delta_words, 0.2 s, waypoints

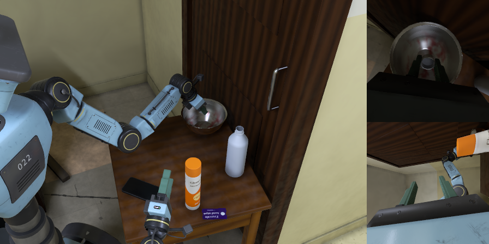R -51 860 702, 20 -31 93, 7 95 30, 56. L 72 1044 1231, 42 86 30, 58 0 -81, 32. Camera 1818, 0 67 74, 100 1 0

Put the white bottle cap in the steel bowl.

R right 0 L right 7 down 32 away 5 tipaway 0 close 32
